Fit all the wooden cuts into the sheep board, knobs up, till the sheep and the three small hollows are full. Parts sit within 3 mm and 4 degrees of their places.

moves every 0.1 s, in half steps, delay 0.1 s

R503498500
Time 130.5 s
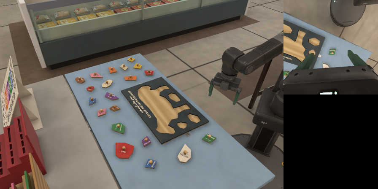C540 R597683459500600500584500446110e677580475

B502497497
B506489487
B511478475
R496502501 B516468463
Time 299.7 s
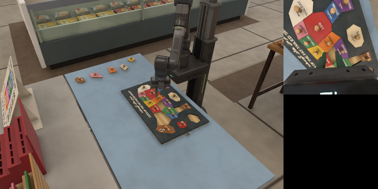C540 R522721516500600499600500505028e554591566

R446498595501506501500
R446500595500506500500
R445500596500504500500
R445498596501504501500
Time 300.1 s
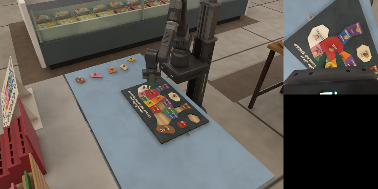C540 R510721536500600499600500502028e548587575

R443498595501506501500
R443498595
R445500596501504499500
R446500595501506501500
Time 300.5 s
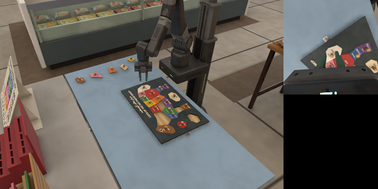C540 R497721557501600499600499498028e541585584

R445500596501506501500
R443498595501506501500
R443498595
R443498595501504501500
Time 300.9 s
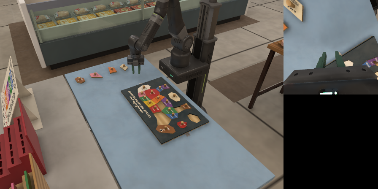C540 R485721577500600500600500494028e534585593

R443498595501506501500
R443500595501506501500
R445500593501504501500
R445502590501504499500
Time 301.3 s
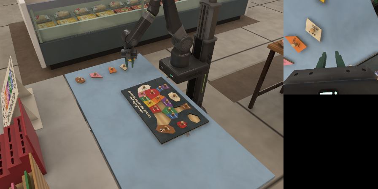C540 R473721598500600499600500490028e526586601

R451506582501504499500
R458514570501504501500
R472520546
R485522525501502501500
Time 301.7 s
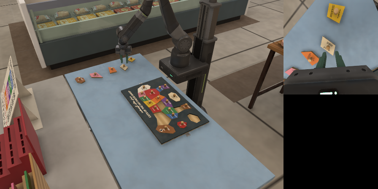C540 R464724613500600499599500488028e518590607

R495514510
R500504503
hold
hold
hold
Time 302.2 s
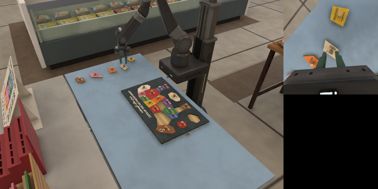C540 R463726614500600500599500487028e516591608

hold
R504500499
hold
hold
R501498499
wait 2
R501516501
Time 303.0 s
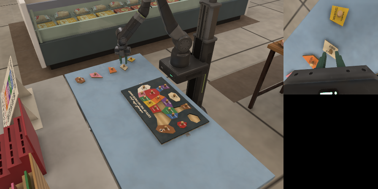C540 R463726614500600500599500487028e516591607

R501534501
R501534501
R503524500
R503512500
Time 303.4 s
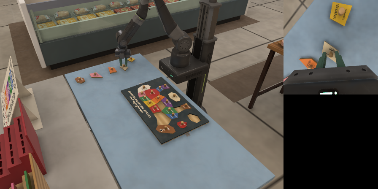C540 R463732614500600500599500487028e511594607

hold
hold
R501498499500500500472
hold
hold
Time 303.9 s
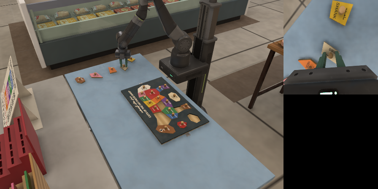C540 R464733614500600500599500487024e510595606

hold
R501498501
hold
hold
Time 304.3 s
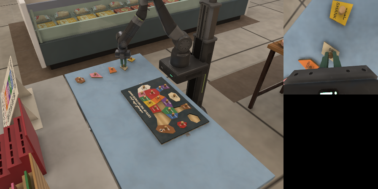C540 R463733614500600500599500487013e510595607

hold
R501476499
R504454493
R518442472500502500500
R533440447500504500500
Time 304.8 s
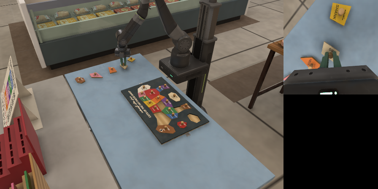C540 R464727613500600500599500487013e517590606

R543452426500504500500
R552470415500506500500
R554482411500506500500
R554488408499506499500
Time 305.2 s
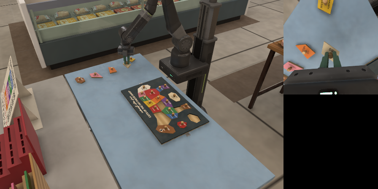C540 R474718596499600501598501483013e530585600

R554494408499506499500
R554498408499506499500
R554500408499506499500
R554500408499506499500
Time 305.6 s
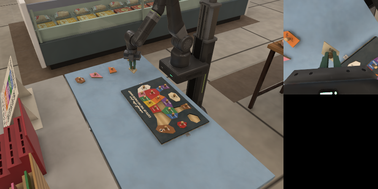C540 R485716576500600501598500478013e538584593

R554500408497506500500
R552500407497508500500
R552500407499508499500
R554500408500506500500
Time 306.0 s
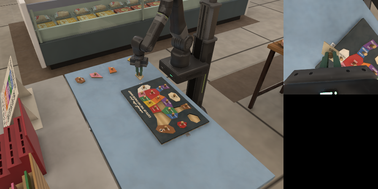C540 R497717556500600500596500473013e544584585

R554500408500506500500
R552500407499506499500
R552500407499506499500
R552500407497506500500
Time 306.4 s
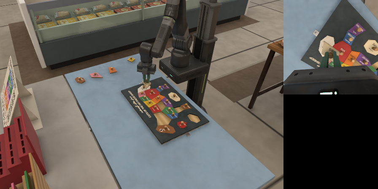C540 R508716536500600501595500469013e549586576

R551502408497506500500
R552502410499506499500
R552508410499506499500
R549514415499506499500
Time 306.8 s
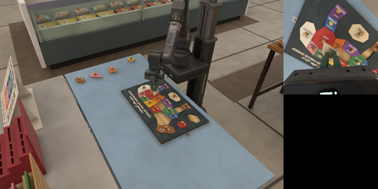C540 R520717516500600500593500464013e554590566

R539530430499506499500
R527542453
R513542476
R504532496
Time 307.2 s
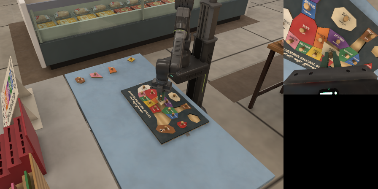C540 R527724502500600500592500461013e556597556

R500518503
hold
hold
hold
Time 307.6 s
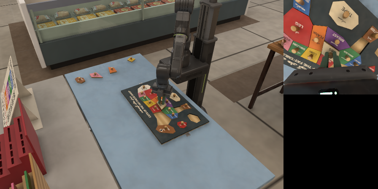C540 R527728502501600500592499461013e556598554

hold
hold
R500498506
hold
R500498503
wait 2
R501502501500502500500
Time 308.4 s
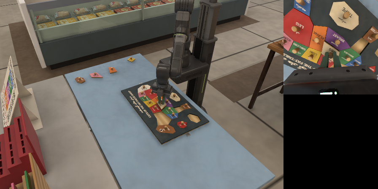C540 R527728503501600500592499461013e556598554

R503506500500504500500
R501510499
R500510500
R500510503
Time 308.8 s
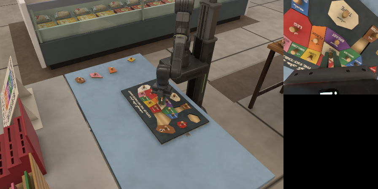C540 R528730502501600500591500460013e555599553

R500510503
R500506503
hold
hold
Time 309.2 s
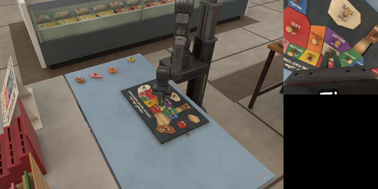C540 R528731502501600500591500460013e555600552

R500500503500500500515
hold
hold
hold
hold
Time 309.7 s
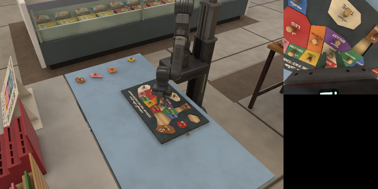C540 R528732502501600500591500460028e555600552

R501498501
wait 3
R500478503
R496456507
R478450529
R457456554
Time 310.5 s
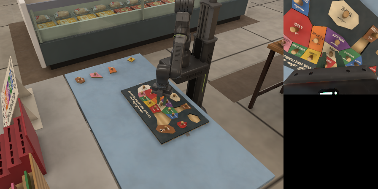C540 R527726503500600500592500460028e555596557

R441470572
R437486579
R434496582
R434498582
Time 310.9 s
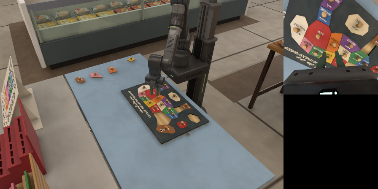C540 R514721519501600500591499460028e549591567

R432498583
R432498583
R434500582
R434500582
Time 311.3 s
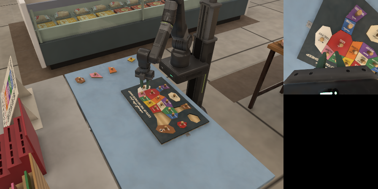C540 R499721536501600500592499460028e541589575

R434498582
R434498582
R434498582
R434500582
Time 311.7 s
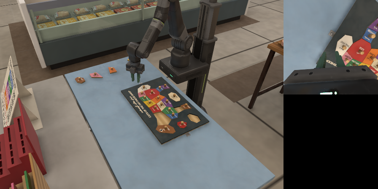C540 R484721554501600499592499460028e533589582

R434500582
R434498582
R434498582
R434500582
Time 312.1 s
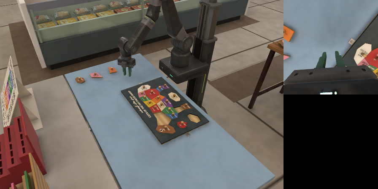C540 R469721571501600499592499460028e524590590

R434500582501500501500
R433498580
R434498579
R437502579
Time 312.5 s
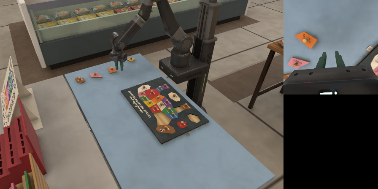C540 R455721589501600500592499460028e514593597

R444508569
R454514557
R472518537
R485520519
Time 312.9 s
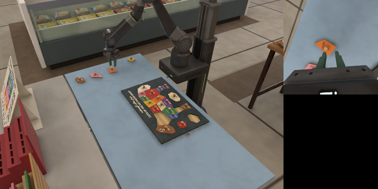C540 R443723603501600500592499460028e506598602

R496514507
hold
hold
hold
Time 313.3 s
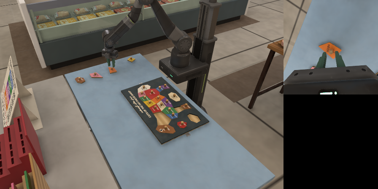C540 R442726604500600500592500460028e505599603

hold
hold
hold
R503498497
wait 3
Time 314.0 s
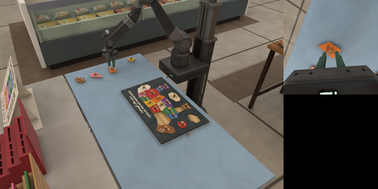C540 R442726604500600500592500460028e505599602

R501518501
R501534501
R501534501
R503524500
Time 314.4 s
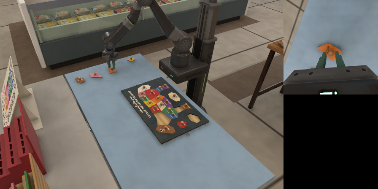C540 R442731604500600500592500460028e501602602

R503512500
hold
hold
R500498500500500500472
hold
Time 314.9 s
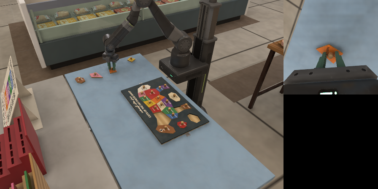C540 R442733604500600500592500460028e500603601

hold
R503498500
hold
hold
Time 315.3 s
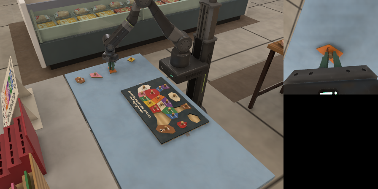C540 R442733604500600500592500460013e500603602

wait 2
R501476499
R506454495500502500500
R519442474500510500500
R533440450500520500500
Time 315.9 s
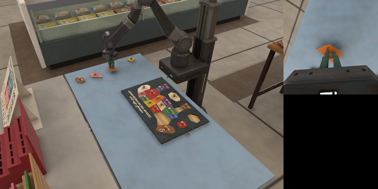C540 R442727603500600500591500458013e503600602

R546452429500528500500
R555468418500532500500
R555480412500536500500
R558488413500536500500
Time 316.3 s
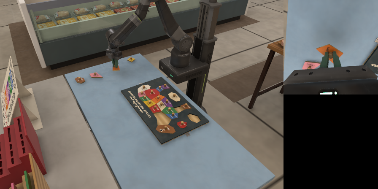C540 R454717585500600501577500437013e517592595

R558494413500536500500
R558496413497536500500
R558498413497536500500
R558498413499536499500
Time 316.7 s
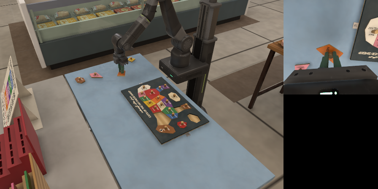C540 R466717566500600500557500418013e526590587

R558498413500536500500
R556498414500536500500
R556500414497536500500
R556500411497536500500
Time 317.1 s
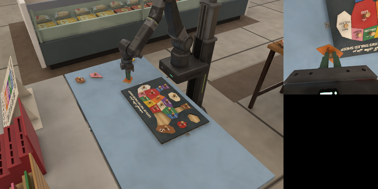C540 R478717546500600500533500406013e533590579

R556498411499536499500
R558498413499536499500
R556498414500536500500
R556498414499536501500
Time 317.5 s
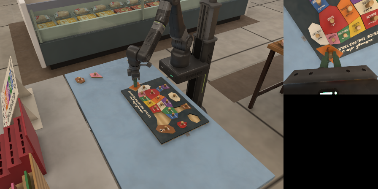C540 R491717527500600501506501400013e539592570

R556500414497536500500
R556498414499536499500
R556498414499536499500
R556500414499536499500
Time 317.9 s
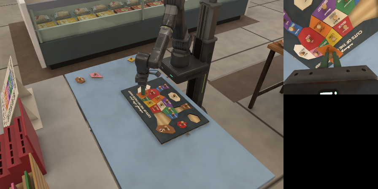C540 R503717508500600500479500402013e545595561

R556498414499536501500
R556498414499536501500
R556498414497536500500
R555500415499536499500
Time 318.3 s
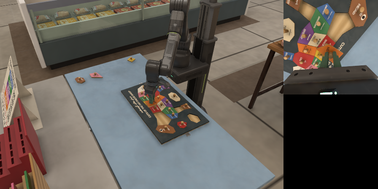C540 R516717488499600500453500412013e551600552

R555506415499536499500
R552514418499534499500
R541530436500528500500
R528540457499518501500
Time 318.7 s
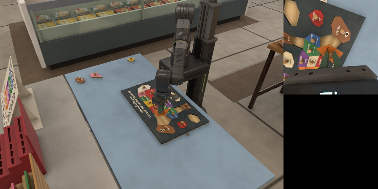C540 R526721471500600501433501426013e556609541

R515540481497510500500
R504532496
R500518503
hold
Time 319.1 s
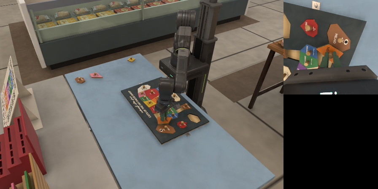C540 R528728468500600500430500429013e556613537

hold
hold
R501498501
hold
R501498504
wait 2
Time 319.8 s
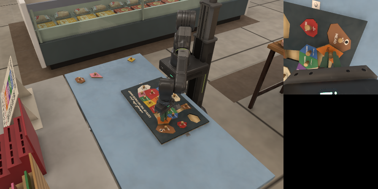C540 R528728468500600500430500429013e556613537

hold
R500500503
R500504506
R501510504
R500512503
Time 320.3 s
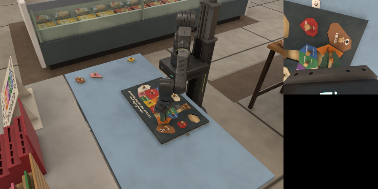C540 R528729469500600500430500429013e556614537

R501512501
R500510503
hold
hold
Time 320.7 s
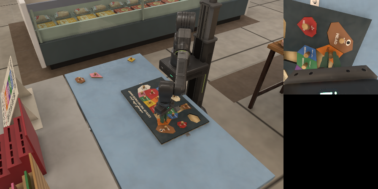C540 R528731469500600500430500429013e556615536

R501500501500500500515
hold
hold
hold
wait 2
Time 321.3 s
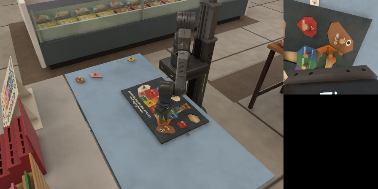C540 R528732469500600500430500429028e556615536

R500496503
hold
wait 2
R500476503
R496454507500498500500
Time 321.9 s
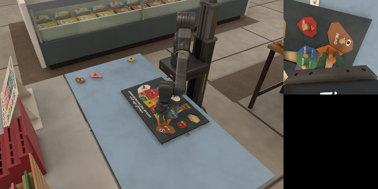C540 R528731469500600500430500429028e556614537

R474446530500494500500
R449456557500490500500
R431472573500486500500
R427488580500484500500
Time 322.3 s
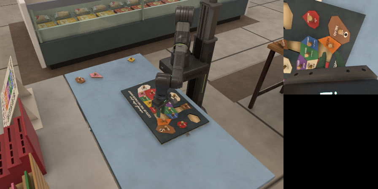C540 R522722475500600500433500426028e554608543

R425496581500484500500
R425498581501484501500
R425498581501484501500
R425498581500484500500
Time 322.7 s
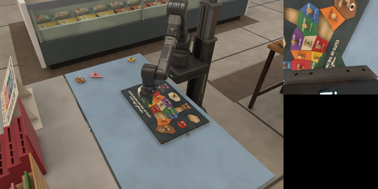C540 R504721494500600500444500417028e543602553

R424498583500484500500
R424498583501484501500
R425498581501484501500
R425498581500484500500
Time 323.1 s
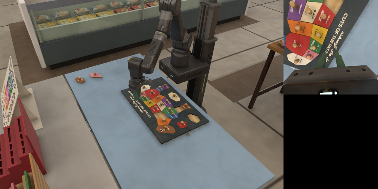C540 R487721511500600500454500411028e534599561

R425498581500484500500
R424498580501484501500
R424498580501484501500
R425498581500486500500
